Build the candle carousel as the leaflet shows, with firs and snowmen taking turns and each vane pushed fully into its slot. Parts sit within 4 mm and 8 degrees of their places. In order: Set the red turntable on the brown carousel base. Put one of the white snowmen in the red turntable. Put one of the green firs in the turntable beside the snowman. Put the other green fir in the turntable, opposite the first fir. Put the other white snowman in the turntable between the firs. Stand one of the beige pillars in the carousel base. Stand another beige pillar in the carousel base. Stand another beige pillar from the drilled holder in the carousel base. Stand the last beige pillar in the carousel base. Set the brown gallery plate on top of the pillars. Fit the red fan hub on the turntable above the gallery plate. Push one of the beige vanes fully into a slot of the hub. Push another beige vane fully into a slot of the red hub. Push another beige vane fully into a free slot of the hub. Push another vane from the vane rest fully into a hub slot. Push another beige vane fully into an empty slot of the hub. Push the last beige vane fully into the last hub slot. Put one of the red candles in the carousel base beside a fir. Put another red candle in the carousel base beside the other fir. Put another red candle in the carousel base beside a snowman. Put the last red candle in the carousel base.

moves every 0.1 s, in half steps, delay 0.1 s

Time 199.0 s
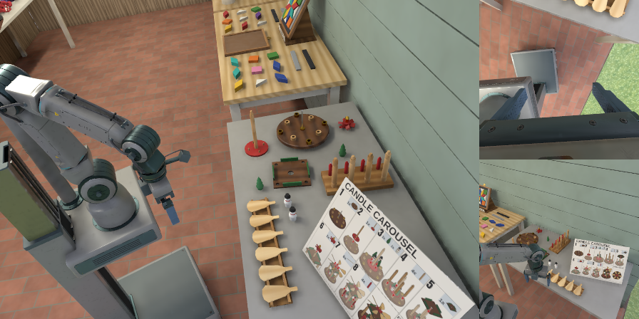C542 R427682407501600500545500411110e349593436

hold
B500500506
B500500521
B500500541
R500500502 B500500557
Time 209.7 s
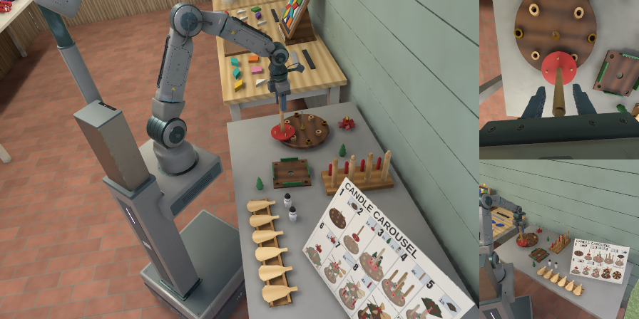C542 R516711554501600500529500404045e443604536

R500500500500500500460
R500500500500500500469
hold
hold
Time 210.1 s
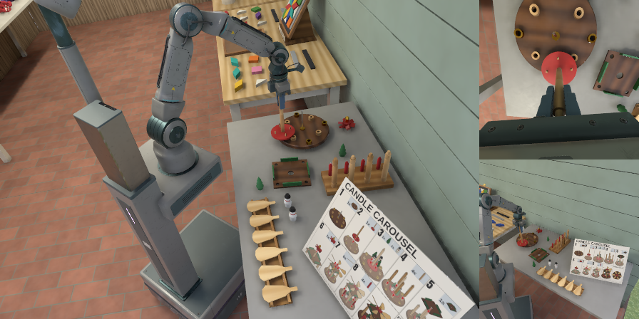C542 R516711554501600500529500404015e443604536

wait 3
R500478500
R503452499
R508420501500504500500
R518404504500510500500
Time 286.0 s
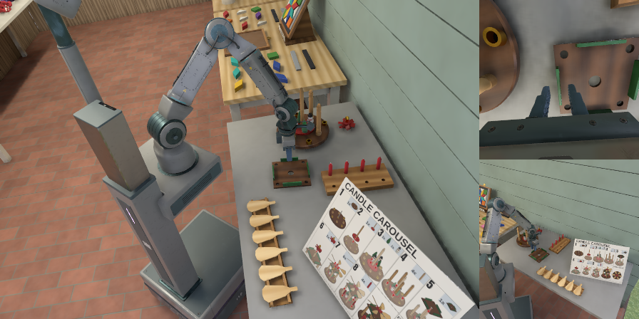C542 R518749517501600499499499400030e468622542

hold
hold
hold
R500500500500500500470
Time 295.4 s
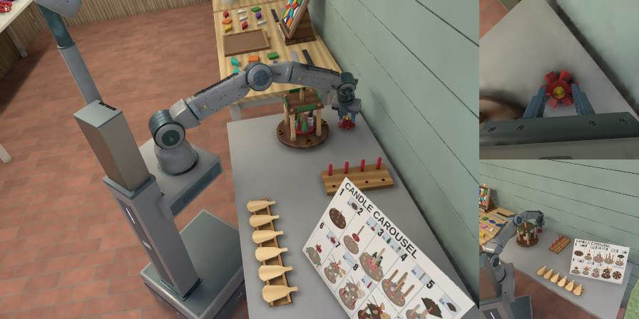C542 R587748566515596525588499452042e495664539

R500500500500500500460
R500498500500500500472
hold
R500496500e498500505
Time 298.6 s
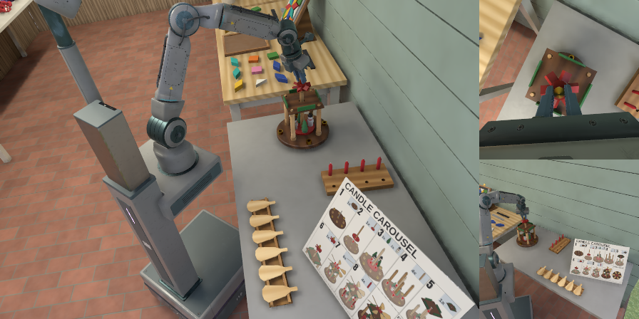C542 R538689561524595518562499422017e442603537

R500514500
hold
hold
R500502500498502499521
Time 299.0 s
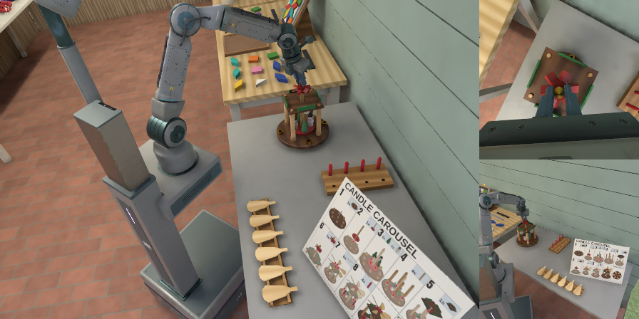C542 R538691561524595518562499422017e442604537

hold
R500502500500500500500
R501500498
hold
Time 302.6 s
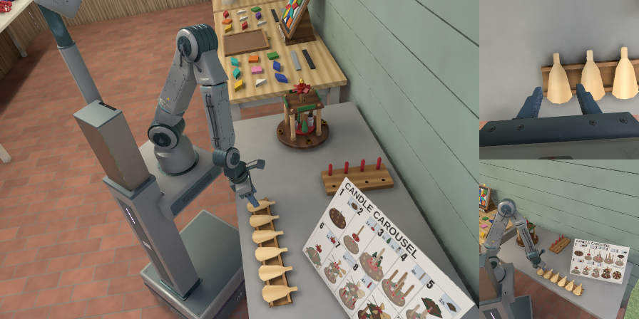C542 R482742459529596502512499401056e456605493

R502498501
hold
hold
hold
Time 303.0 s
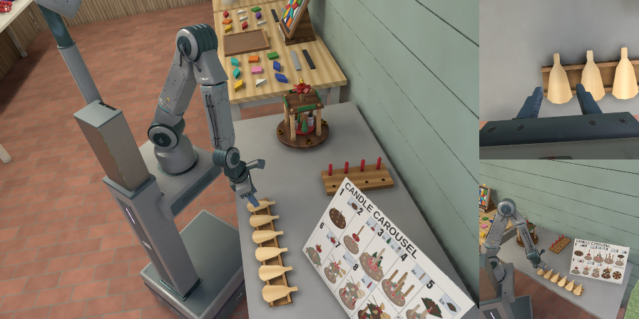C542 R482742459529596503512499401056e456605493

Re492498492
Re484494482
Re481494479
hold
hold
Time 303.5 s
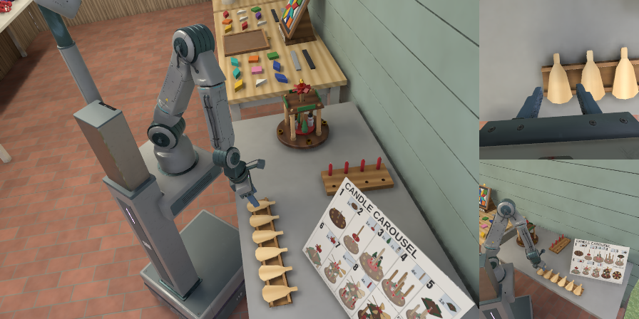C542 R482742459529596503512499401056e454605490

hold
R502524501
R505546502
R507556503
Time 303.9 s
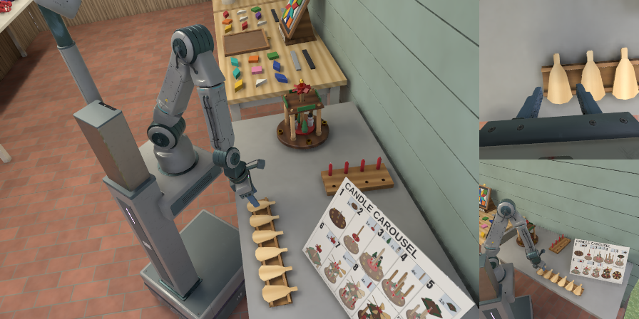C542 R482743459529596503512499401056e455605489

R505548502
R502530501
hold
hold
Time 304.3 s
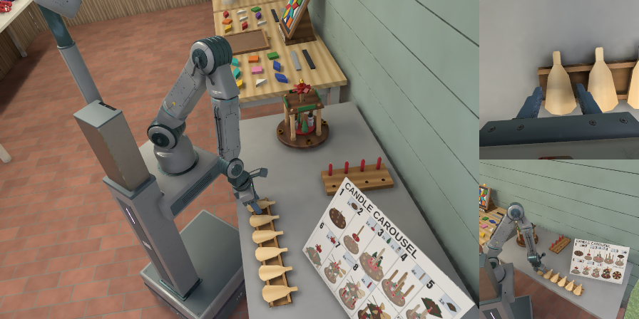C542 R483753460529596503513499401056e466613486

hold
hold
R500500500500500500460
R500500500500500500460
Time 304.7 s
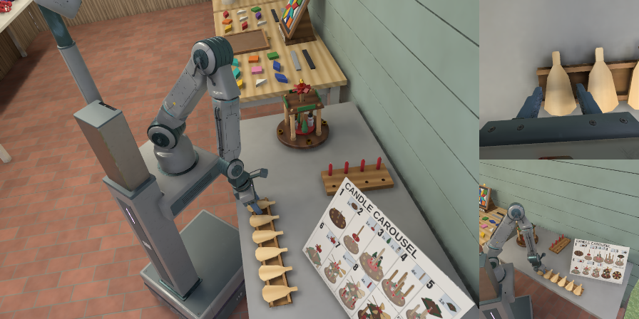C542 R483753460529596503512499401056e466613486

R500500500500500500460
R500500500500500500490
R500496500500500500490
R502482501500500500490e474480499
R505462504498498499500e453464508
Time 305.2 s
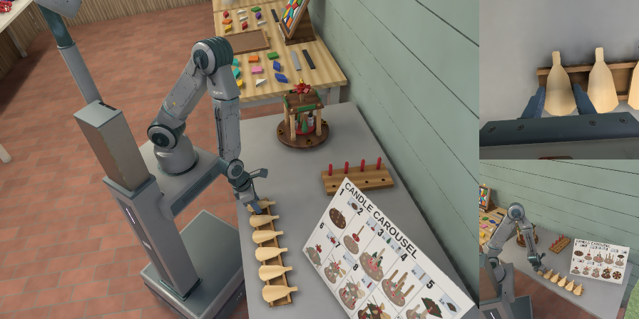C542 R483753460529596503512499401046e466613486

R518444519494492499500e438452527
R534436537491482500500
R546436553486474498500
R552440565484470497500
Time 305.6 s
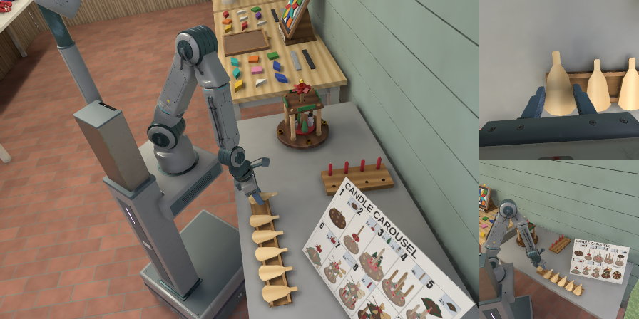C542 R487743463529596501518496402046e454605491

R554444572482468496500
R552446575483466495500
R549448576484466493500
R547450577484468491500
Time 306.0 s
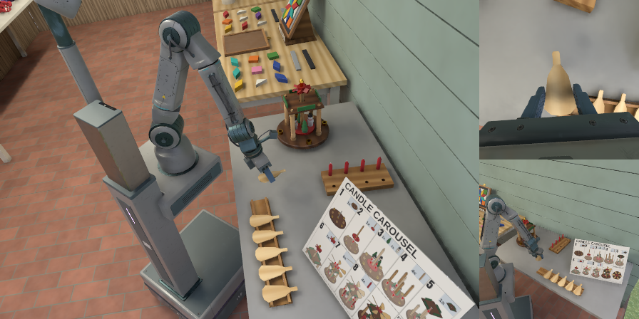C542 R498731477532595496539483410046e443598503

R545452581483468490500
R543452580483468488500
R544450583485466489500
R542450582488466488500
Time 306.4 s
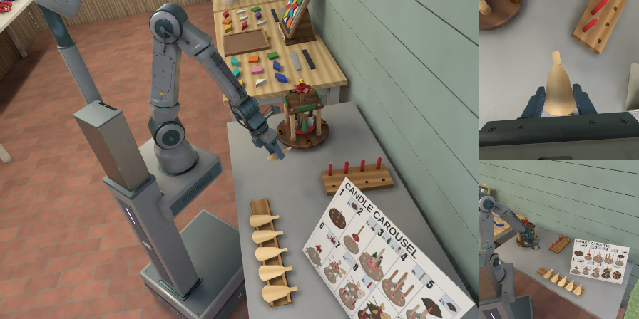C542 R507721494540591493557469424046e434596513

R542450584489466486500
R542450584488466484500
R541452586489466484500
R543452587489466484500
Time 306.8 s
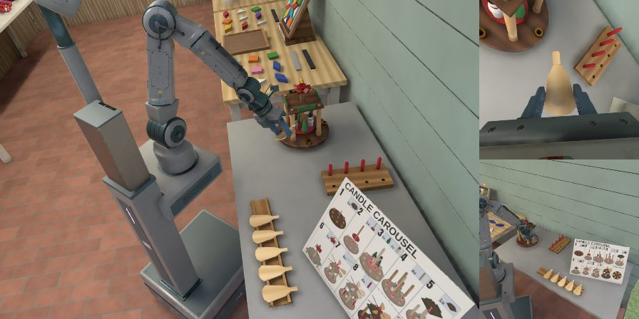C542 R516710511550587496570457443046e428595519

R542454584491468485500
R538456582492468483500
R530464566496474485500
R521474546498482490500
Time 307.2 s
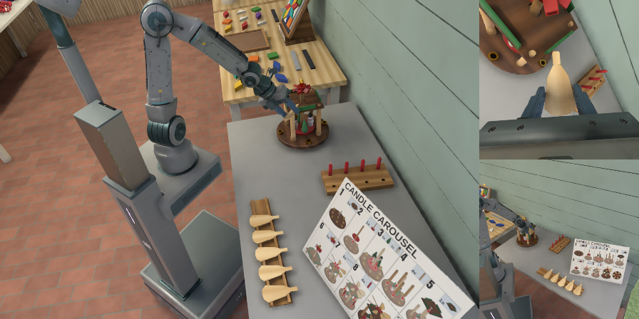C542 R525701528559581503576446463046e425595523

R512486523498492495500
R502496510499496497500
R499498502
hold
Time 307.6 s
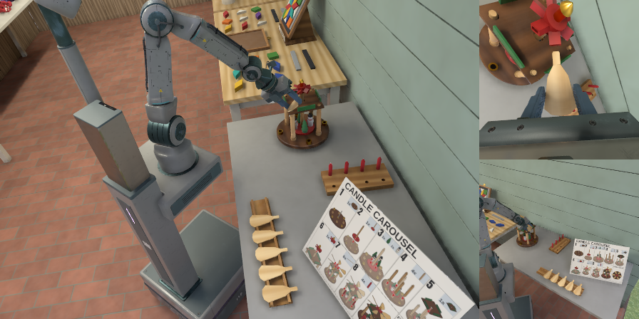C542 R528697535563578507576441471046e424595523

hold
hold
R503502508
R507502514
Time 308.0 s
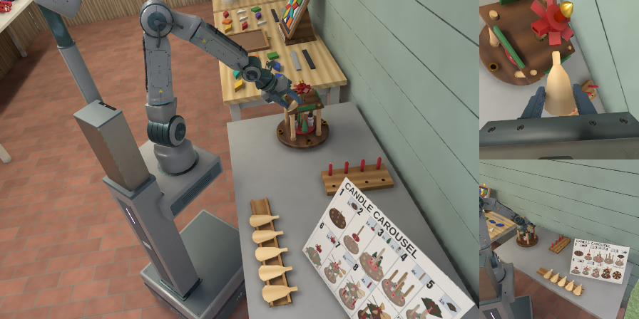C542 R528697535563578507576441471046e424595522

R507500518
R506498516
R502500510
hold
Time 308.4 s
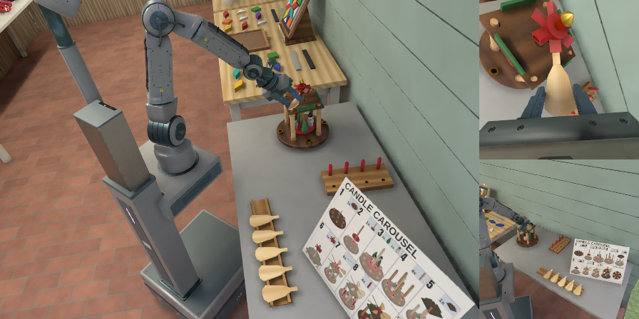C542 R529697538563578507576442471046e425595525

hold
hold
R504500506
R505500513
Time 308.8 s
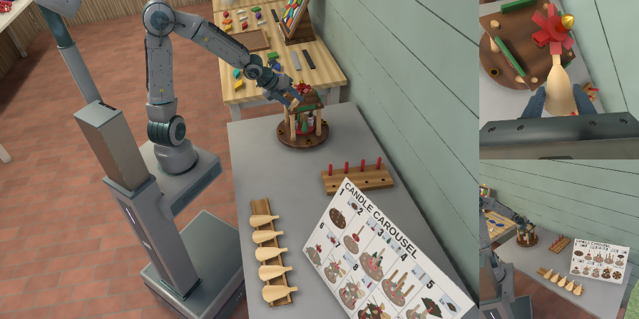C542 R529697538563578507576441471046e425595525

R507500518
R505500518
R504500511
hold
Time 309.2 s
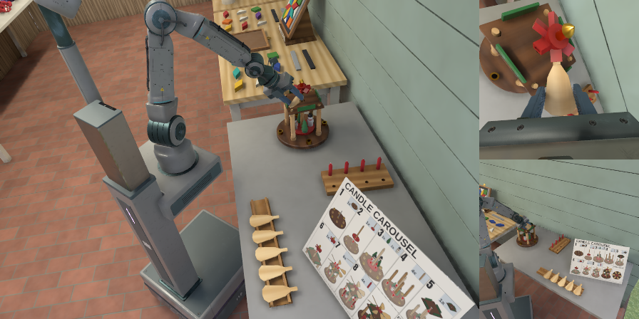C542 R530698541563578507576441471046e426596528

hold
R497504503500500500512
R491506505
hold
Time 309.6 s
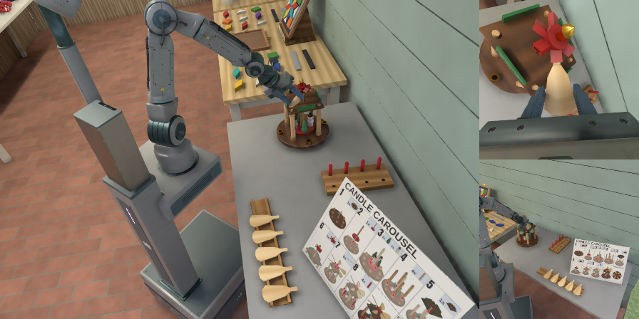C542 R530698542563578507576441471054e426596528

hold
hold
hold
hold
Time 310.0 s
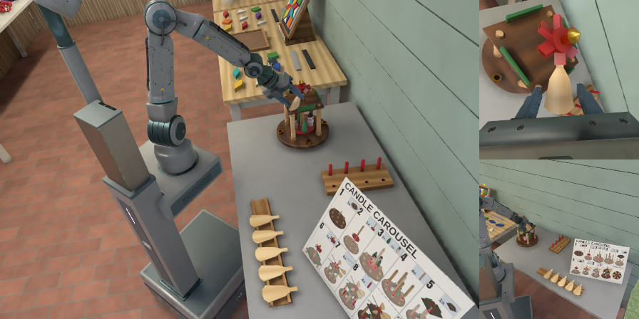C542 R530698542563578507576441471058e426596529

hold
R488488497
R476476494
R469476482501506503500
R469490462502512505500
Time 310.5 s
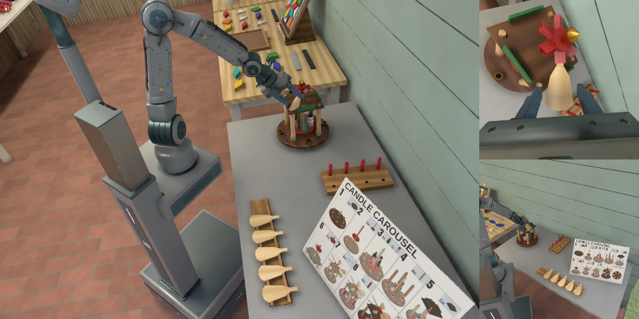C542 R527696542563578507576441471058e422595528

R466512434504520511500e479496488
R461528411507526514500e492496483
R461540400508530517500e505496478
R463544396508532517500
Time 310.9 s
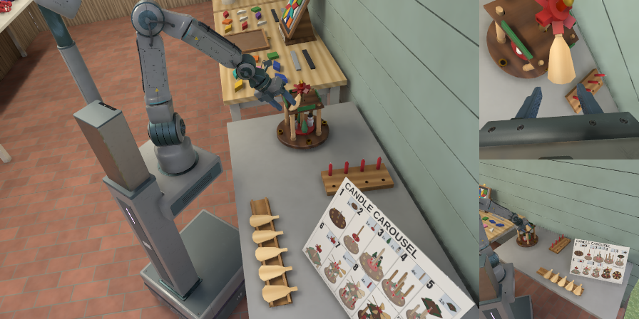C542 R520697529558581502575447459058e417594525

R463546396509532515500
R464546399509530515497
R463546401510530513500e532500477
R464546403511530514500e536504488
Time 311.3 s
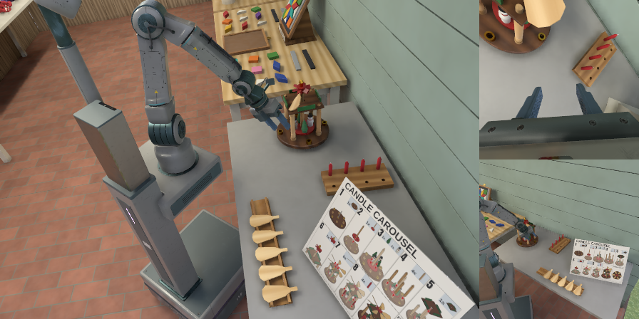C542 R512706508549587496569459440055e421594518

R465546406512530512500e543508493
R466548404513530510500e552510492
R463548405513530510500
R462548407513530510500
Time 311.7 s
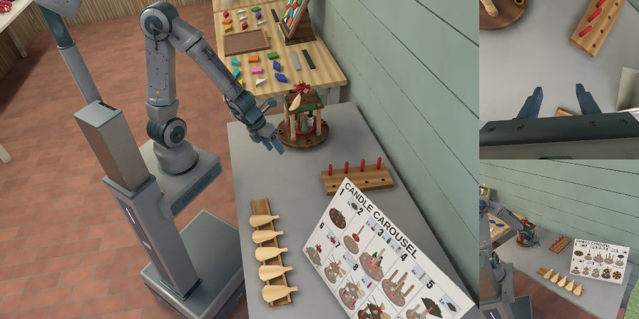C542 R505716488540592494557470424055e430595515

R461548406514530508500
R460550403515530506500
R460550403515530506500
R459552405515530506500
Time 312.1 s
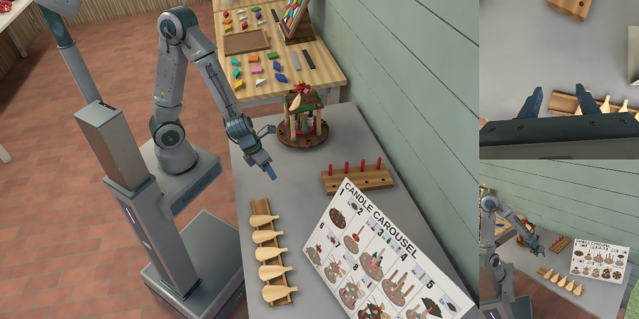C542 R496726469533594496541482411055e444599510

R459552410515530505500
R458552412516530503500e582552438
R465542426514526502500
R473532447510520502500
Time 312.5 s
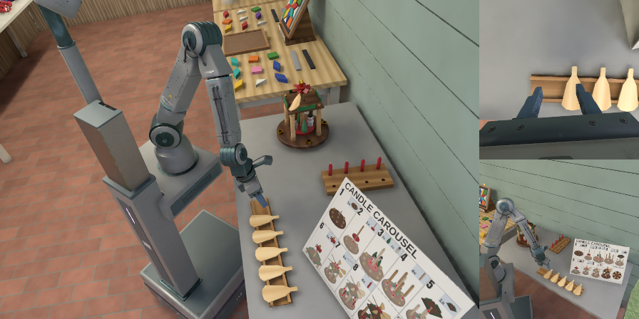C542 R488737450529596500521494402055e461608498

R484518471506512501500
hold
hold
hold
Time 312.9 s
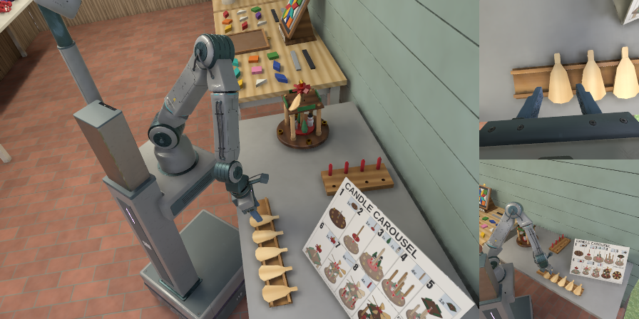C542 R484742443529596503512499401055e467613491

hold
Re491494491
Re477486479
Re467482470
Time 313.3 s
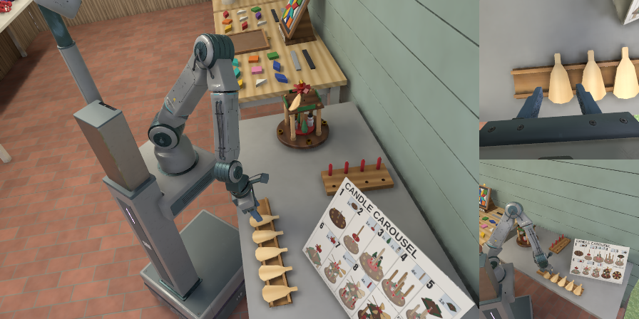C542 R484742443529596503512499401055e466613491

Re466484472
hold
hold
hold
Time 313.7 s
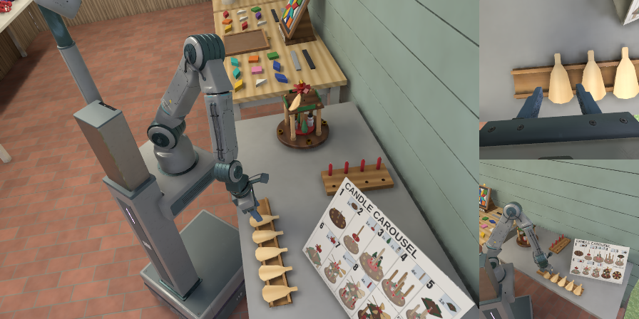C542 R484742443529596503512499401055e461610486

hold
R501504498500500491500
R503510499500500485500
R503528499503500484500
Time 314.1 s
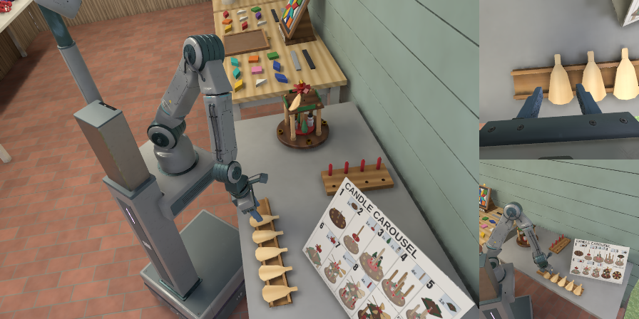C542 R484742443532595502512499401055e460610485

R506544501501500487500
R507548499501500492500
R504540500
R502524501
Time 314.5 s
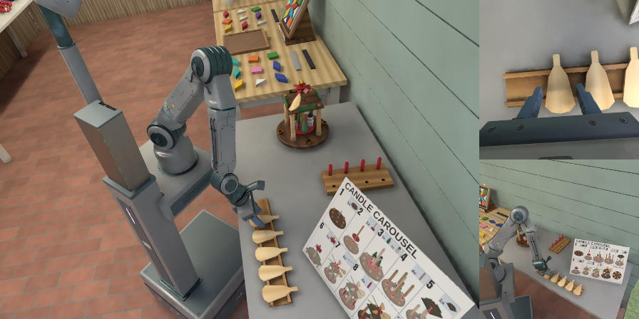C542 R485751443539592504512499401055e465616478

hold
hold
R500500500
R500500500500500500460
R500500500500500500460
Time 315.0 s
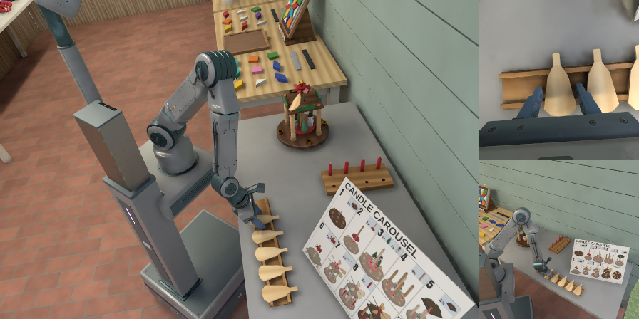C542 R485753443539592504512499401055e468619476

R500500500500500500490
R500500500500500500490
R500496500500500500490
R500478500
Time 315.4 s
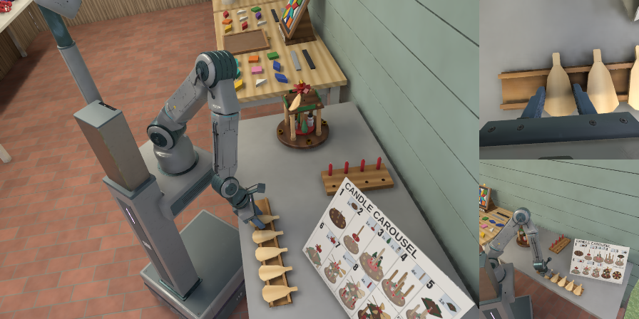C542 R485753443539592504512499401046e468619476

R504458506
R516434524497500501500
R529422543496500500500
R539420561492500499500
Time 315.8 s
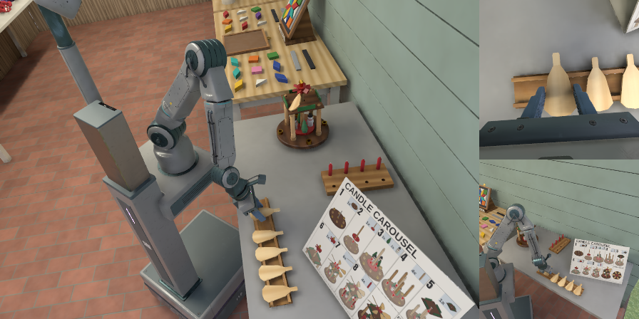C542 R487743446539592503512498401046e462612481

R542426573492498499500
R543430580491498500500
R540434583491500500500
R536440582490500498500
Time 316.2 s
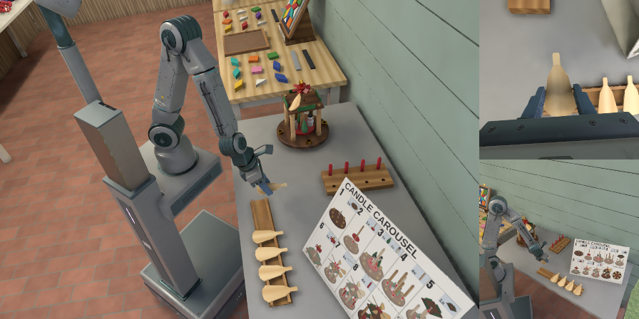C542 R496728461540592497512492401046e445600497

R531446579490500498500
R524456565
R515468550496500498500
R510478537496500498500
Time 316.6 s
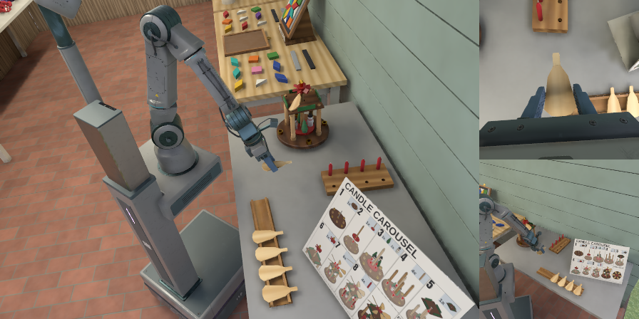C542 R502717476541591492512486402046e431595505

R507480534496500500500
R508480536496500500500
R508480536496500500500
R506482536496500498500
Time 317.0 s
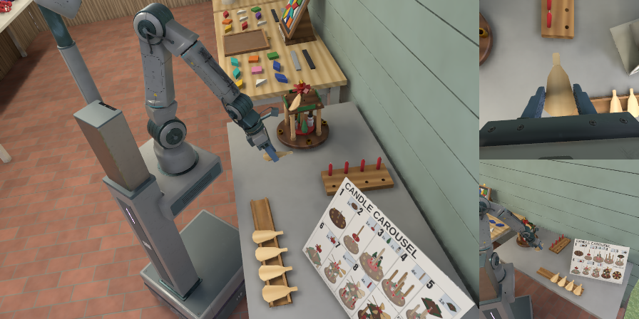C542 R504713483542590489513482402046e425593509

R504484535496500500500
R503486534496500500500
R504484537494500499500
R504484537
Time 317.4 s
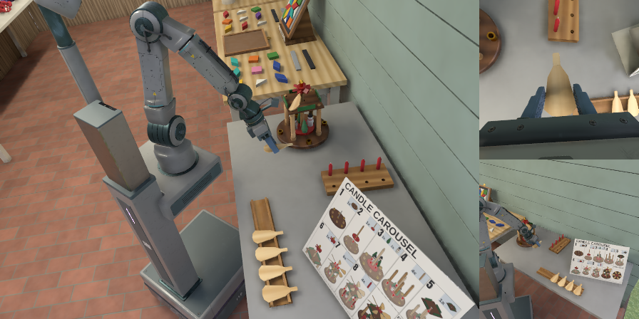C542 R505709490543589487513479403046e421593512

R503482543495500498500
R504476556492500499500e472506558
R503470573490498498500e463510578
R501470586488498497500e456520594
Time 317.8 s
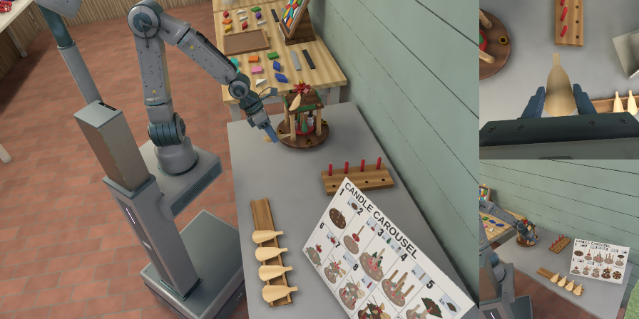C542 R506705500544588482512475404046e417594521

R498470598486500496500e451530607
R499472607484500497500
R499476611484498497500
R504484609484498497500
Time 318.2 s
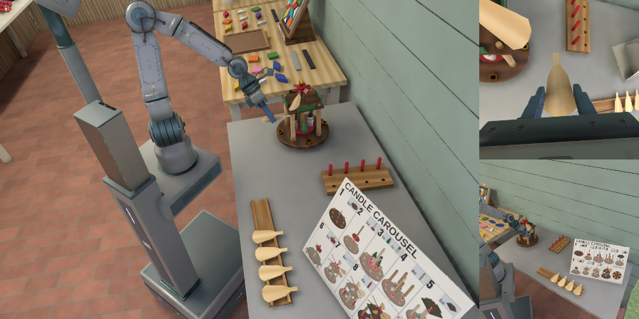C542 R506698521546585473512464407046e407599543

R508490611485500495500
R512496610485500495500
R518502608485498495500
R518504589486498496500
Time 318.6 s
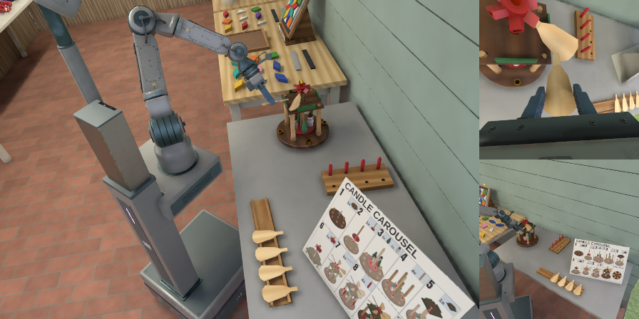C542 R507697544549580464511454412046e399611563

R515506566491498496500
R509504539
R504502515498500499500
hold
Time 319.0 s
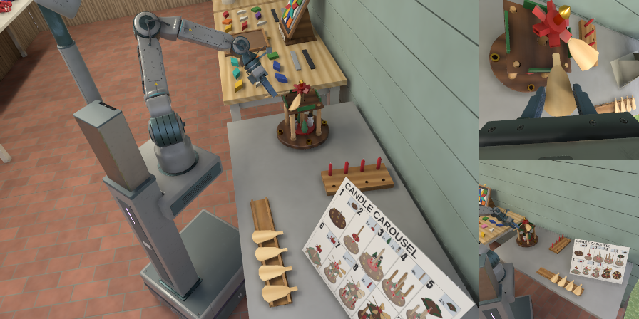C542 R510698556551576460511448415046e398621573

R501500498
R501500498
hold
hold
R501500498
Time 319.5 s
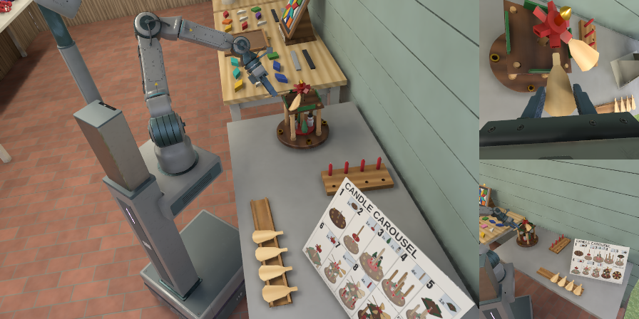C542 R510698556551576460511448415046e399621574

hold
hold
hold
R508498501
R516496503
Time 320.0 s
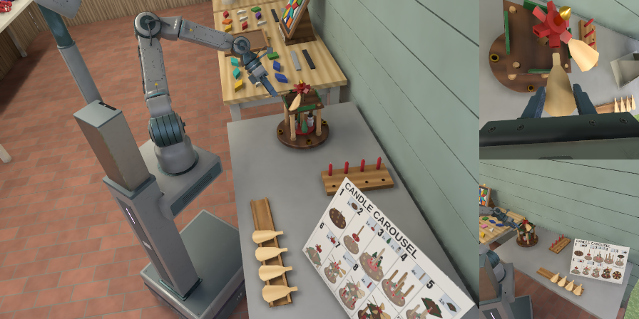C542 R510698556551576460511448415046e399621573

R520496504
R516498503
hold
R504500500
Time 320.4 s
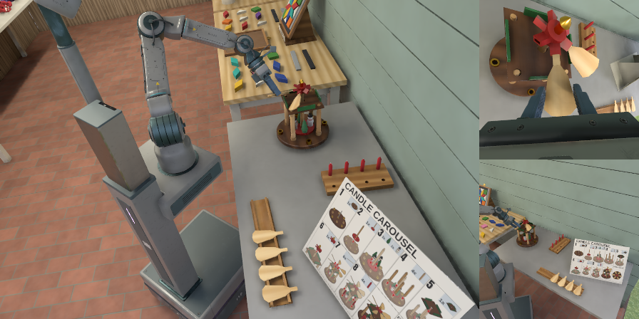C542 R514697557551576460511448415046e402621574

hold
hold
R508500501
R514500502
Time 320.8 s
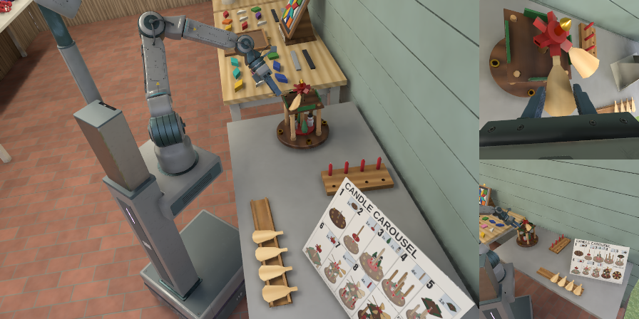C542 R514697557551576460511448415046e402621574

R521500503
R518500504
R510498507500508500500
R503498512500516500500
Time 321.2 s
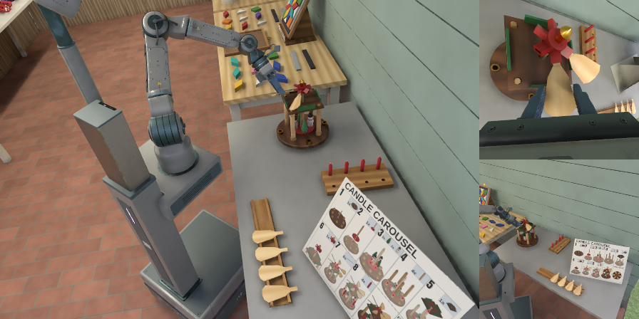C542 R518697557550576459510448415046e406622575

R501500518500526500500
R501500522501532498500
R502502525501536498500
R504502526500538500500
